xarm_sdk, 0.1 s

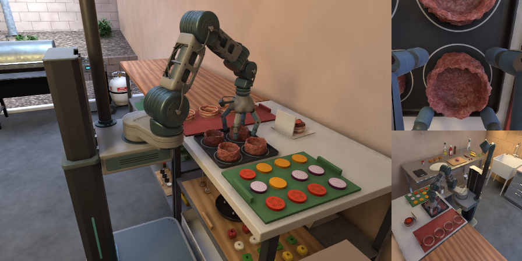R 472 -46 41, 0 0 -100, 70 72 0, 104, tips 0 -60 158, 61 0 158, 0 63 158, -61 0 158. Base. Camera -99 -903 527, 35 83 -44, 92 -39 1
arm.set_servo_cartesian([472.5, -46.1, 41.4, -179.9, -0.2, 135.8])
arm.set_gripper_position(552)
arm.move_thumb(0.0, -60.3, 157.7)
arm.move_index(60.9, 0.0, 158.2)
arm.move_middle(0.0, 62.8, 158.1)
arm.move_ring(-61.2, 0.0, 158.1)
base.move(0.0, 0.0, 0.0)

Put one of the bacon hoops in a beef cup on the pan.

arm.set_servo_cartesian([466.4, -34.2, 66.9, -179.9, -0.2, 136.1])
arm.set_gripper_position(643)
arm.move_thumb(0.0, -69.9, 157.3)
arm.move_index(70.6, 0.0, 157.8)
arm.move_middle(0.0, 69.9, 157.6)
arm.move_ring(-70.8, 0.0, 157.9)
